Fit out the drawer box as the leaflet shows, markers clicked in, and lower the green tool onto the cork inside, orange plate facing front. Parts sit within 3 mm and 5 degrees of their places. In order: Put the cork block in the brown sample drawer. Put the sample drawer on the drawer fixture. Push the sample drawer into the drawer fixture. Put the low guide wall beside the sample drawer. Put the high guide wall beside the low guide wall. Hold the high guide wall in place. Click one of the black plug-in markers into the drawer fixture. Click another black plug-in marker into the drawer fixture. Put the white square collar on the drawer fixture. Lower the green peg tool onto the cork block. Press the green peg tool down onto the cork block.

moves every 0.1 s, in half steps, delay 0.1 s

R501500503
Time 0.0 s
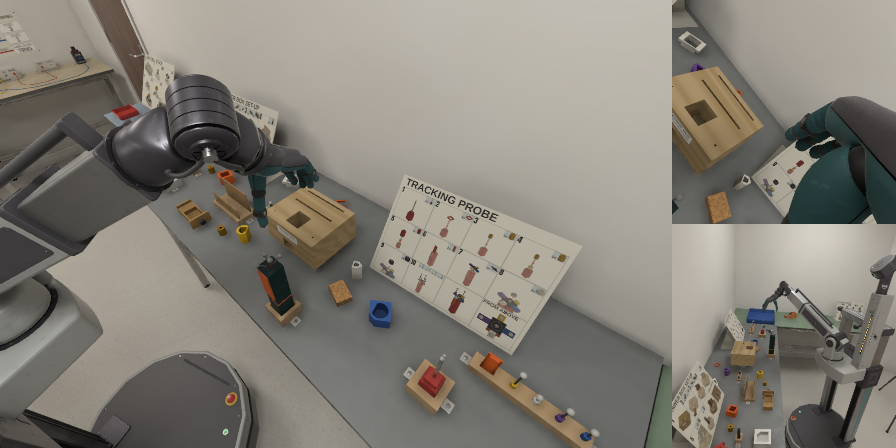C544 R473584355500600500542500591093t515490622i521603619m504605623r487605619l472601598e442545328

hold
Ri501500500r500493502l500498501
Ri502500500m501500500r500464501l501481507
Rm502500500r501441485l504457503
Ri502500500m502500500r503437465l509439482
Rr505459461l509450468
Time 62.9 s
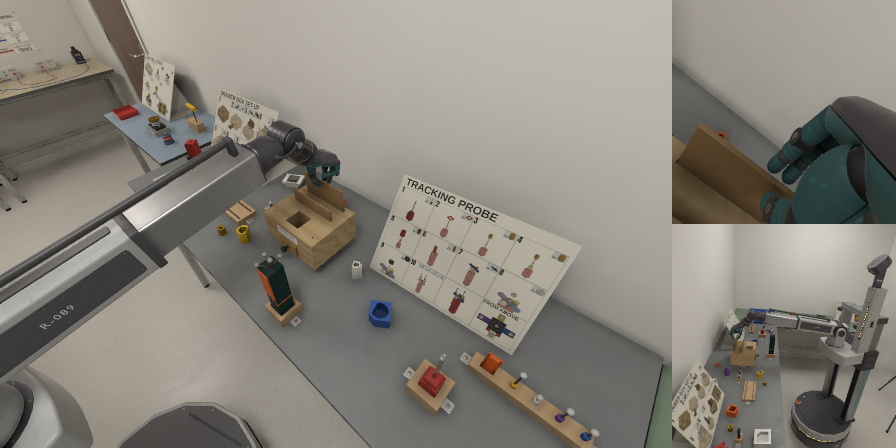C544 R484632433501600503567497574016t515532622i523563623m506563623r492532578l482531569e452586390

R502458501
R500474500
hold
hold
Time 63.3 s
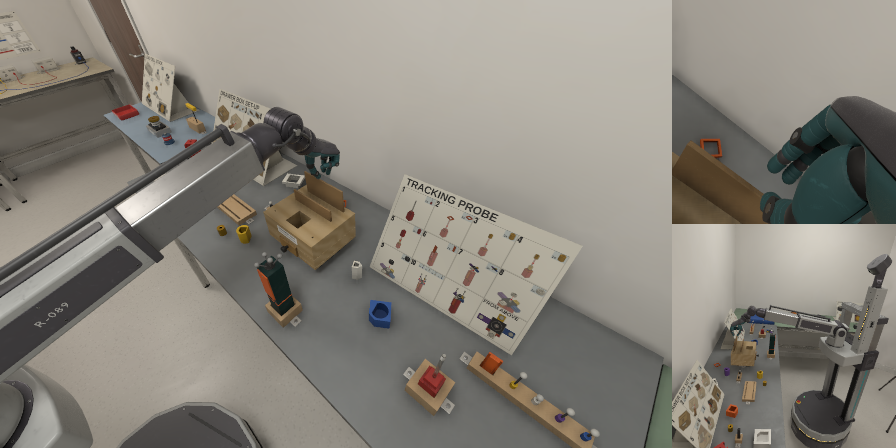C544 R484625433501600503567497574016t515532622i523563623m506563623r492531578l482532570e452579390

R502500501
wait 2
R500514500497504501500t500499500i500501500m500501500
R500528500494506501500
R502534501
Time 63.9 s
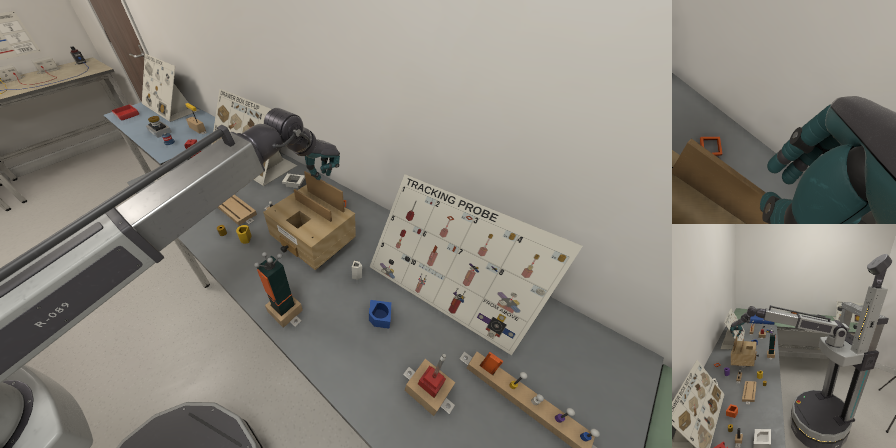C544 R484627433501600502568498573017t515532622i523563623m506564623r492531578l482532570e452580390

R502534501497502501500
R502528501
R503520502
R503510502
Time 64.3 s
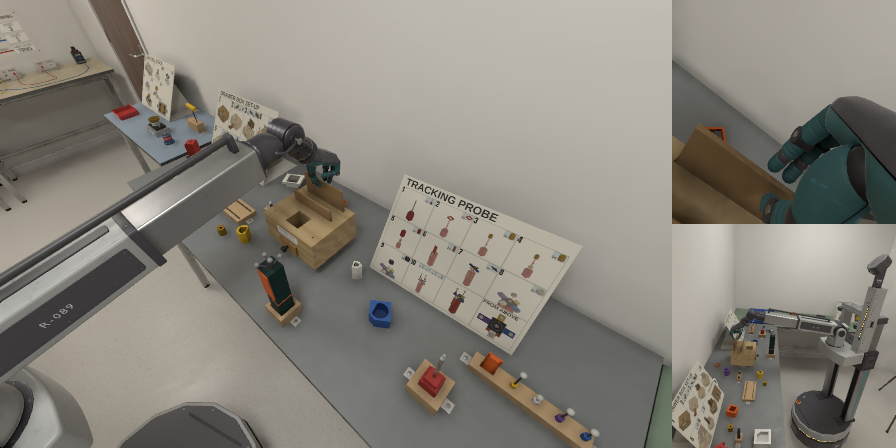C544 R485633433500600500569500572018t515531622i523564623m506564623r492531578l482532570e452585392

R502504501
Rt500502500m500498500
Rt500505500i500496500m500494500
hold
Rt500504500m500494500
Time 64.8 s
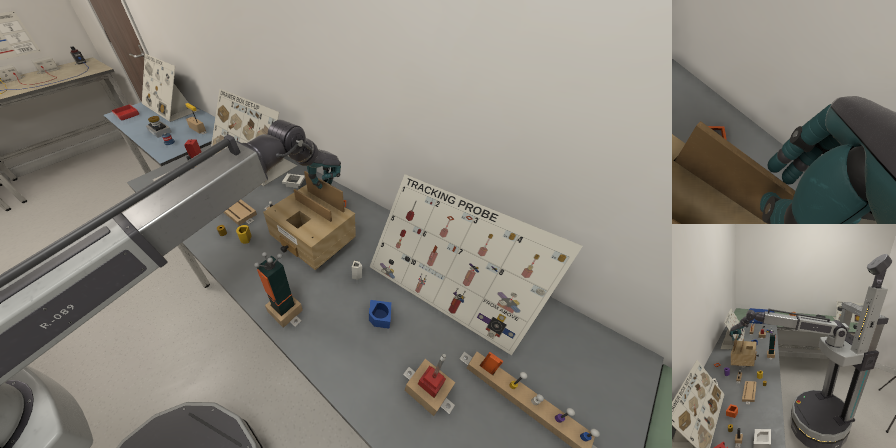C544 R485634433500600500569500572015t515533622i523563623m506562623r492531578l482532570e452586392

Rt500504500i500497499m500494499
Rt500504500i500496499m500494500
Rt500504500i500497499m500495500
Rt500499500i500501500m501500500
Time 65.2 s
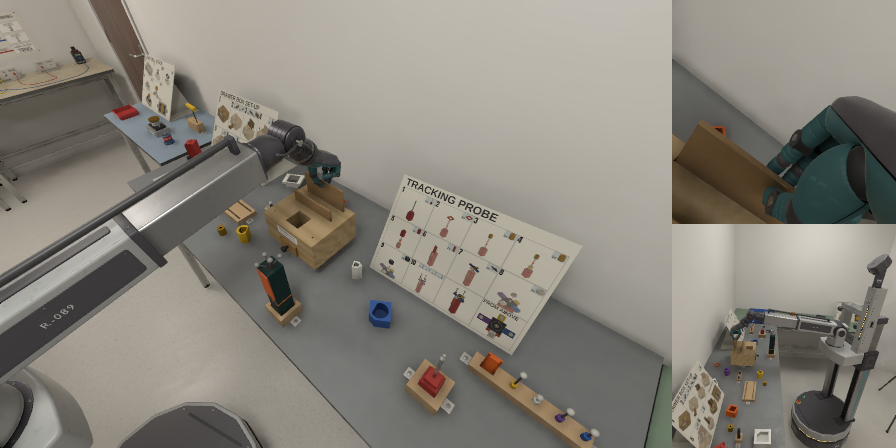C544 R485634433500600500569500572005t515537622i523558622m506555623r492531578l482532570e452586392

Rm500501499
hold
hold
Ri500503501
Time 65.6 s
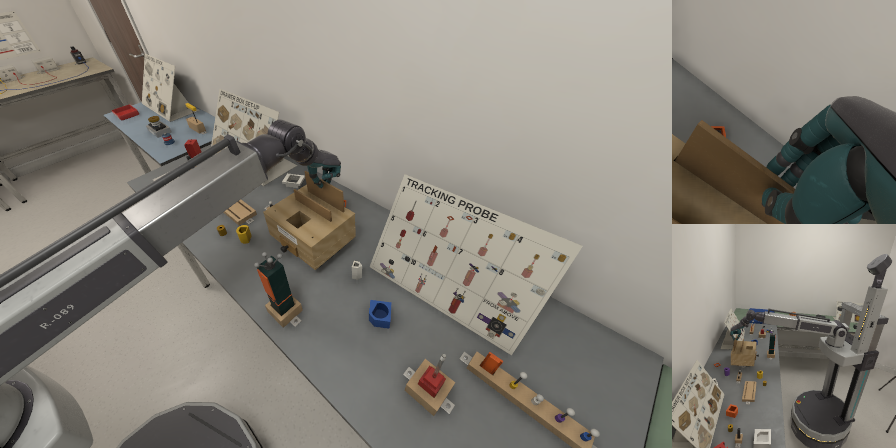C544 R485634433500600500569500572007t515536622i523559622m506556623r492531578l482532570e452586392

Rt500506498m500497499r500500498l501500500
Rt500502500i500504501m500499500r500500499l500500501
Rt500503500i500499500m500498500
Rt500499500i500495499m500500499
Rm500500499
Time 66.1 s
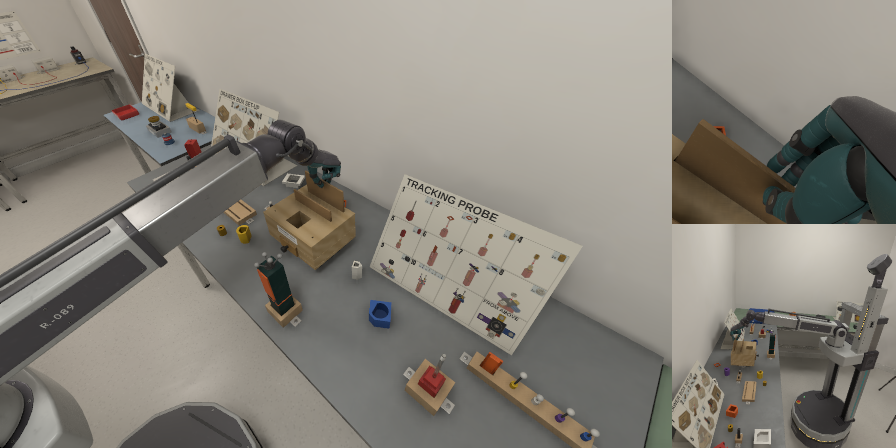C544 R485634433500600500569500572007t515538622i523563623m506556623r492531578l482532570e452586392

Ri500495499
Ri500496499
Ri500496499m500501500
Ri500496499
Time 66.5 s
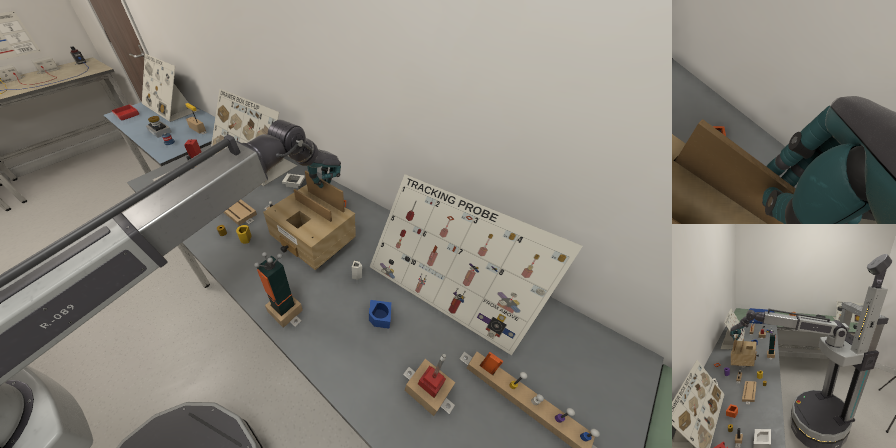C544 R485634433500600500569500572005t515537622i524556622m506556622r492531578l482532571e452586392

Rt500503499i500499500m500499500l501501500
Rt501507498i499499500m500497499r500499497l501500497
Rr500499496l502499496
Ri499498499r500499496
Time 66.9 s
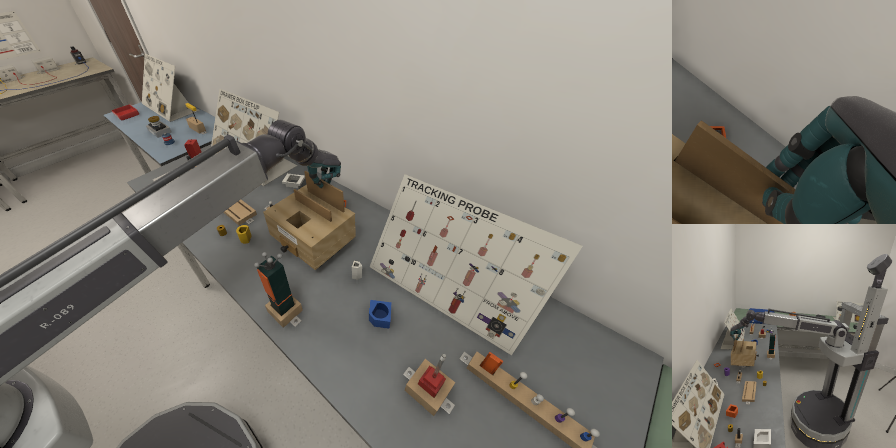C544 R485634433500600500569500572003t515537622i524555621m506556622r492531578l482532570e452586392

Ri500497499r500499496l501499496
Rr500499496l501500497
Rr500499496l501500497
Rr500499496l501500497
